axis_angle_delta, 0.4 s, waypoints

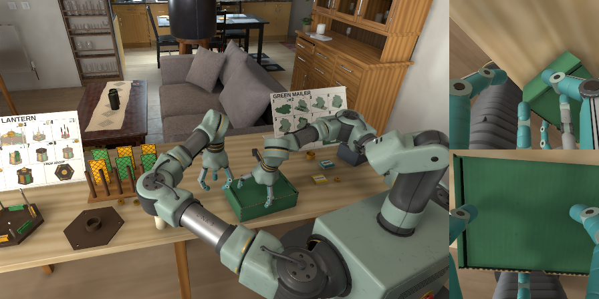R 486 24 892, 32 0 -95, -47 -87 -16, 123, tips 0 -69 147, 60 35 147, -60 35 146. L 516 185 952, 0 -1 -100, 94 -34 0, 50, tips 0 33 146, 28 -16 146, -29 -16 146. Base. Camera -181 480 1605, 75 -35 -56, -42 -91 1

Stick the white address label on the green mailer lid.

right position: -0.3 -5.6 5.2; rotation: 0.11 0.51 -0.85 15.9; gripper: 7.6; thumb: 0.0 1.3 0.1; index: -1.6 -0.9 0.0; middle: 1.8 -1.0 0.0
left position: 0.0 0.0 0.0; gripper: 5.0; thumb: 0.0 0.0 0.0; index: 0.0 0.0 0.0; middle: 0.0 0.0 0.0
